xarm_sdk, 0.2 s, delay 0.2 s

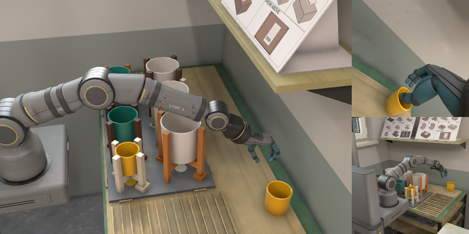R 738 -134 163, 21 -5 -98, 94 -25 22, 24, tips 13 21 104, 20 58 105, 6 58 106. Base. Camera 312 -896 929, 17 79 -59, 98 -22 -1
arm.set_servo_cartesian([738.1, -134.4, 162.9, 167.4, -0.2, 75.2])
arm.set_gripper_position(248)
arm.move_thumb(13.0, 21.5, 104.2)
arm.move_index(19.8, 57.6, 105.4)
arm.move_middle(5.6, 57.6, 105.8)
base.move(0.0, 0.0, 0.0)

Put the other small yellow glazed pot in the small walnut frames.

arm.set_servo_cartesian([737.7, -134.1, 163.4, 167.3, -0.1, 75.2])
arm.set_gripper_position(249)
arm.move_thumb(13.0, 20.9, 104.3)
arm.move_index(19.8, 57.7, 105.4)
base.move(4.6, -45.8, 0.0)
